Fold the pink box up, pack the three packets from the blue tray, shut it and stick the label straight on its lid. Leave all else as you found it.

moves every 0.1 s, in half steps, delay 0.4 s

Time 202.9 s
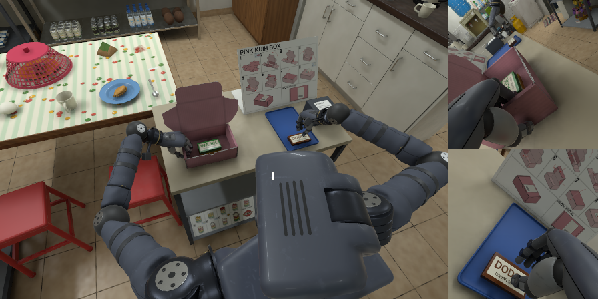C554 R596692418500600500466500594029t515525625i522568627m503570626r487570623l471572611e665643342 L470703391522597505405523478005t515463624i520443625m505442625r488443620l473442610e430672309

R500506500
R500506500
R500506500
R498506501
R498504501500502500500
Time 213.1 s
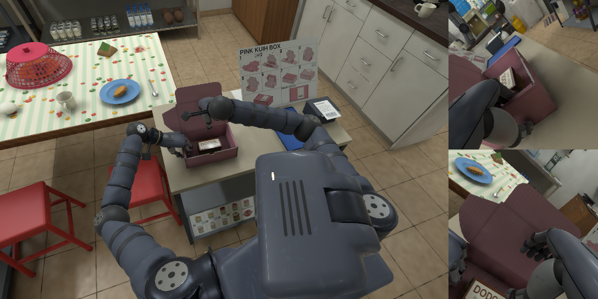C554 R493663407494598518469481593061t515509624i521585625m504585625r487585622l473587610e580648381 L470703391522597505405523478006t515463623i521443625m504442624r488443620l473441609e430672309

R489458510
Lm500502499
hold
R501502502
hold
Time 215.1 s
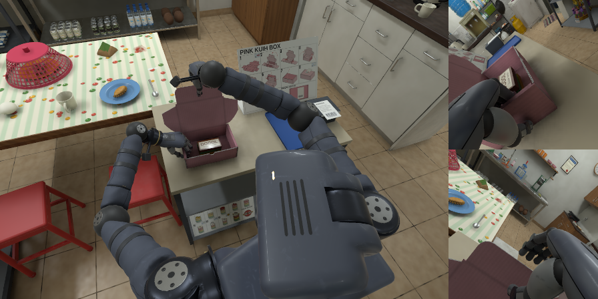C554 R484640425490595529469469590047t515516624i521578626m504578625r487578622l473581609e572634380 L470703391522597505405523478004t515462623i518443625m504443624r489443620l473442609e430672309

R501530502t500504500i500494500m500495500r500494500l500495500
R500520500t500504500i500494500m500495500r500494500l500495500
Rt500504500i500494500m500495500r500494500l500495500
Rt500504500i500494500m500495500r500494500l500495500
Rt500505500i500494500m500495500r500494500l500495500
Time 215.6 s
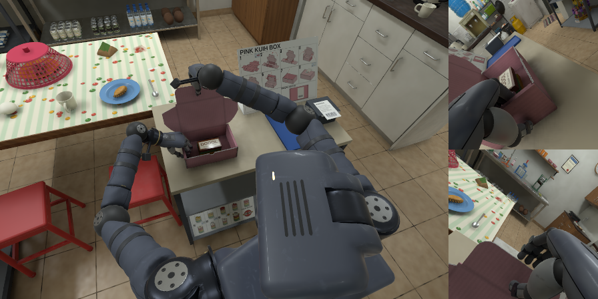C554 R483647430490595529469469590034t515521624i521570626m504570625r487569622l473574609e570637380 L470703390522597505405523478004t515462623i518443625m504443625r489443621l472442609e430672309

Rt499505500i500494500m500495500r500494500l500495500
Rt499505500i500494500m500495500r500494499l500495500
Rt500505500i500494500m500495500r500494499l500495500
Rt500505500i500494500m500495500r500494500l500495500
Rt500505500i500494500m500495500l500495500
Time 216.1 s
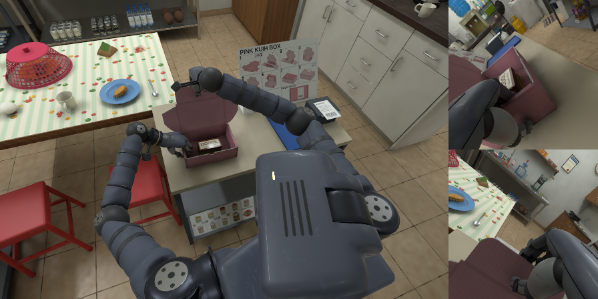C554 R483649430490595529469469590018t515528624i521560626m504561625r487559622l473565609e571638380 L470703390522597505405523478004t515462623i518443625m504443625r489443621l472442609e430672309

R500500500t500501500i500498499m500494500l500495500
R505498487503500501500t500506498i499494498m500499499r500496500l500492500
R510498473508500503500t502517494i499488495m500498498l500492500e525502506 Lt502478491i502519492m501502500r500504498l501501500
R511500471513500505500t503529489i499486494m500496497
R508502479519500507500t504533486i499487493m500495497
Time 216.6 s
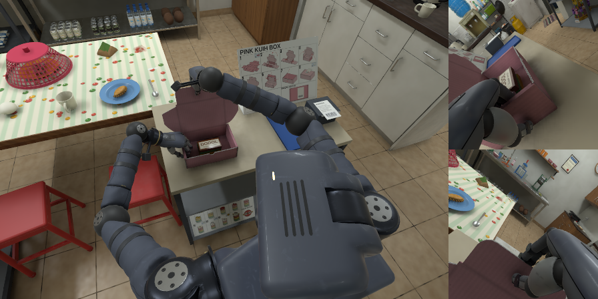C554 R483648430490595529469469590008t515532625i522556627m504554626r487552622l472558609e571638380 L470703390522597505405523478004t515462623i518443625m504443625r489443621l472442609e430672309

R505506491528500509500t504533487i498488495m500495498r500499500l501498499 Lt500477491i494520490m500502499
R502510499539500513500t504531487
R503514496543502515500r501494497l502496498
R504522494544502514500i500486494 Li502519492l501502499
R505530491544500514500e526540499
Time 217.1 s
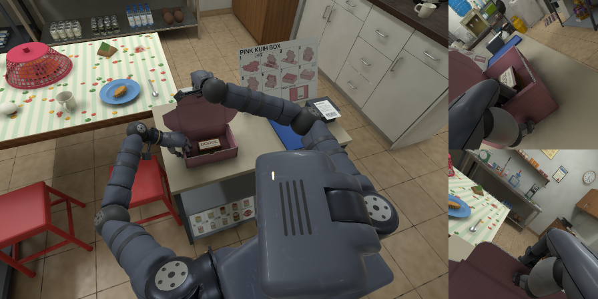C554 R485648424485589543471454584000t515535624i521549625m504550623r487549622l471552610e577641382 L470703391522597506405523477004t517462624i525443625m505443625r488444620l473442609e430672309

R505536487543500515500e521542497
R508542483543500515500e514548493 Lt503477491i495521490l500501500
R508546483541502516500t504527488m501495498l500498500e506550490 Lt502477490i493522489l499500500
R506550484538502515500e504546489
R505552487535500514500 Li497521490l500501500
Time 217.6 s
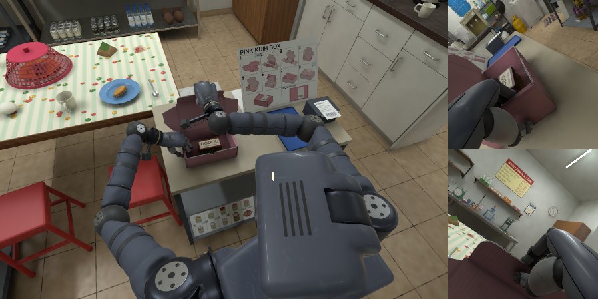C554 R485651422475562574479422558000t515536624i517549625m504550623r487549622l472551609e583651382 L470703391522597506405523478004t515462624i526444625m504443625r488443620l474442609e430672310

R504550489530500512500
R504546489524500509500t503526488i502486494m500495497l501499500 Lt505478491l501501500
R505542491517500508500
R503538492512500506500t502526489i500486494m501492496r502493497
R499532494i494489495m501492496
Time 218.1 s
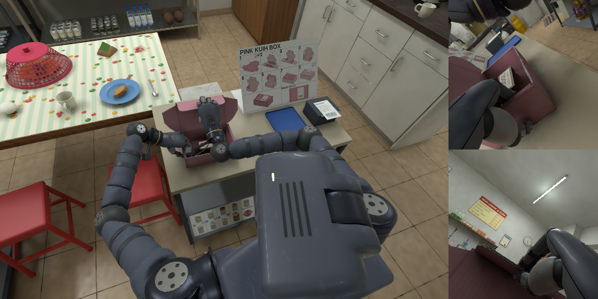C554 R486659419469531590489405529000t515537624i517549625m504550623r487549622l472549609e584660380 L470703391522597506405523478004t514462623i522443625m504442625r488443620l473441609e430672309

Rt502527488i494484493m501494497r502493497
hold
R500520500493498499500t504524489i499480491m500491496
hold
hold
